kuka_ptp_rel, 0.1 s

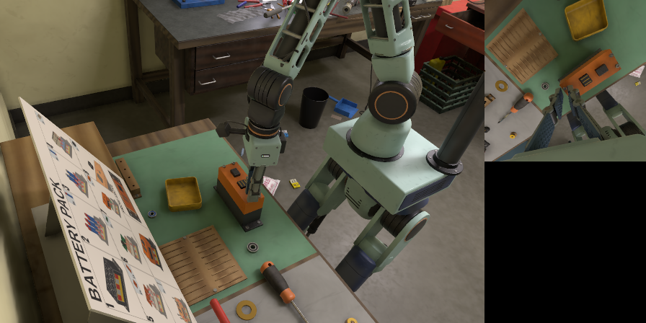R joints 58 23 59 131 -31 41 -135, 378 -33 124, 0 1 -100, -38 -93 -1, 14. Torso joints 371. Base. Camera 790 469 795, -44 -60 -67, -85 51 11

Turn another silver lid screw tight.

PTP_REL {A1 2.49, A2 2.71, A3 3.58, A4 -0.18, A5 -3.74, A6 1.89, A7 -9.21}
